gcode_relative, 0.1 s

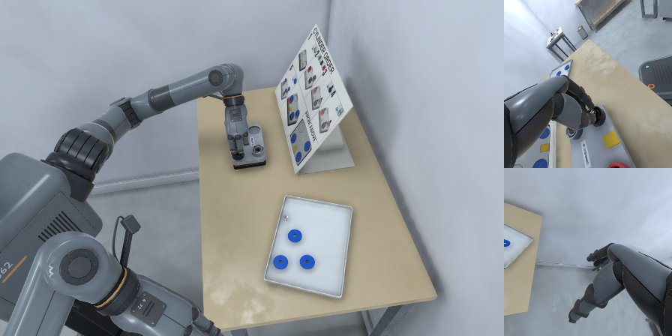R 505 -3 309, 0 0 -100, 100 0 0, 96, tips 17 -13 122, 29 106 123, 6 107 125, -18 107 121. L 272 554 75, 0 0 -100, -57 82 0, 7, tips 16 -36 124, 25 -61 124, 6 -57 125, -13 -41 61. Base. Camera 725 -72 915, -34 53 -78, 89 45 -9

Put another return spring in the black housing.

T2 G91 G1 X-0.5 Y0.5 Z-2.1 A0.0 B0.0 C0.0 S0.0
